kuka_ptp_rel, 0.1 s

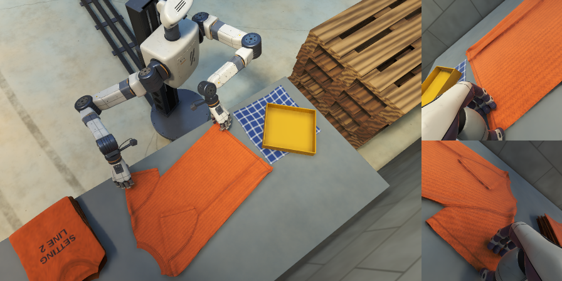R joints 111 131 -89 115 74 -76 16, 246 -649 818, 0 0 -100, 82 -57 0, 34, tips 15 23 124, 21 72 125, 4 72 125, -13 72 121, -27 74 110. L joints 102 -5 -94 99 64 -84 93, 442 -180 818, 0 0 -100, -97 25 0, 34, tips 15 -22 125, 21 -72 126, 4 -71 125, -13 -72 122, -27 -74 109. Torso joints 474. Base. Camera 729 -723 2006, -21 35 -91, 84 55 2

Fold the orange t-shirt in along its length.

R: PTP_REL {A1 -0.02, A2 -0.03, A3 -0.17, A4 -0.06, A5 -0.06, A6 0.15, A7 0.02}
L: PTP_REL {A1 -0.12, A2 -0.06, A3 -0.11, A4 -0.09, A5 -0.10, A6 0.07, A7 0.01}
L: GRIP(34.9)
